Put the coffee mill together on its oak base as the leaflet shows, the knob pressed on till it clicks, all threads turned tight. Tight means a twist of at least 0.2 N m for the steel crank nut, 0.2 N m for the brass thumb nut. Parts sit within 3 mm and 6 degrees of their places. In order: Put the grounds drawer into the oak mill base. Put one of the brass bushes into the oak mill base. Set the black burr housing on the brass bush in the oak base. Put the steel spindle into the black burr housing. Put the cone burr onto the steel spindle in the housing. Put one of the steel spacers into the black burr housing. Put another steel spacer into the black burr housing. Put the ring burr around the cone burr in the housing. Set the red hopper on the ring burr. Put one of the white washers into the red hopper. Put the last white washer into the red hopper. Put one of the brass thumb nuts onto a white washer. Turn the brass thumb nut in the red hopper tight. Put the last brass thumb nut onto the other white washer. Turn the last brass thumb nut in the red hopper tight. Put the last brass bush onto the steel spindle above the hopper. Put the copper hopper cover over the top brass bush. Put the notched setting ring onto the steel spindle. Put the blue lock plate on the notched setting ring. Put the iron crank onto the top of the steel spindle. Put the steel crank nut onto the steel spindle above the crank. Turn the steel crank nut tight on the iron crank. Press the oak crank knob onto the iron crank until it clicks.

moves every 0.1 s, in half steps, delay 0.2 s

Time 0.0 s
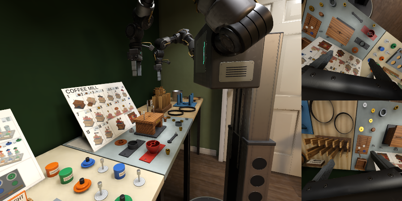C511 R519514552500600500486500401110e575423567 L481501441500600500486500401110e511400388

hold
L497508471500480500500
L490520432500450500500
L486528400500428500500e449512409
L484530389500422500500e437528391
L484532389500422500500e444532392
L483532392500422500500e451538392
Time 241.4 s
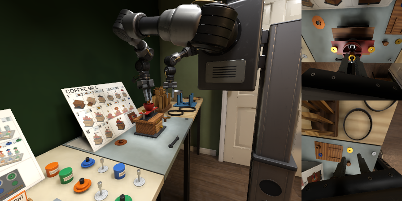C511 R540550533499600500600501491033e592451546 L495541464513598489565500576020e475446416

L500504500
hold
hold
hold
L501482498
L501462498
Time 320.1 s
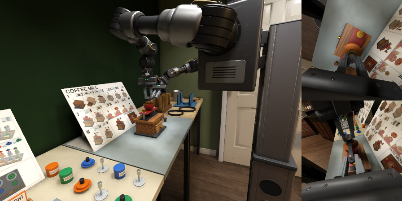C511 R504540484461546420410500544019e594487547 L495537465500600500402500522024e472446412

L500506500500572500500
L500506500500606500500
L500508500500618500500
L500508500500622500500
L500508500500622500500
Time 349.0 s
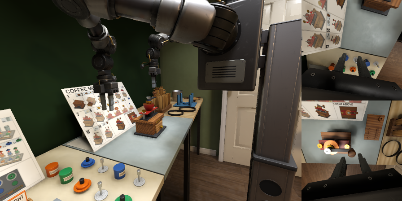C511 R506520486500600500520500598038e557430515 L447539409500600500589500455033e451443354

R616498504
R617498502e570486542
R611498501
R589500499
R566500499
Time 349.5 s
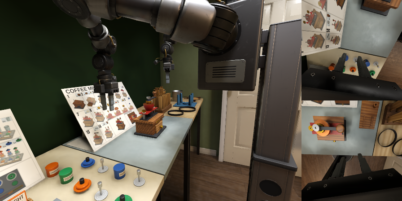C511 R532516486499600500520500598038e573425527 L447539409500600500589500455033e451443354

R537502501
hold
hold
hold
hold
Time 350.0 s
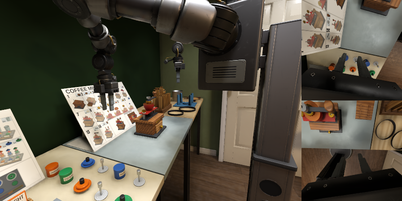C511 R546516486500600500520500598038e582424531 L447539409500600500589500455033e451443354

hold
hold
hold
hold
hold
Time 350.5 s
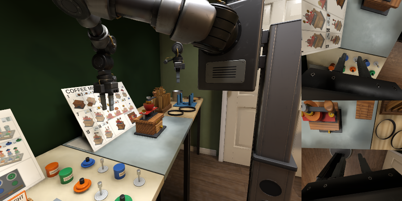C511 R546516486500600500520500598038e582424531 L447539409500600500589500455033e451443354

hold
hold
hold
hold
hold
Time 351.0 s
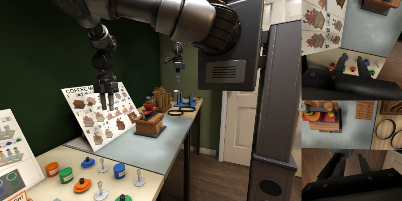C511 R546516486500600500520500598038e582424531 L447539409500600500589500455033e451443354

hold
hold
hold
hold
hold
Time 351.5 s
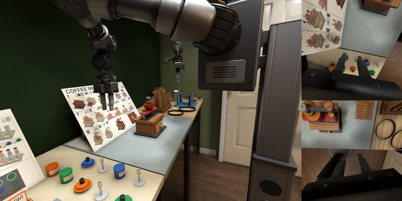C511 R546516486500600500520500598038e582424531 L447539409500600500589500455033e451443354

done
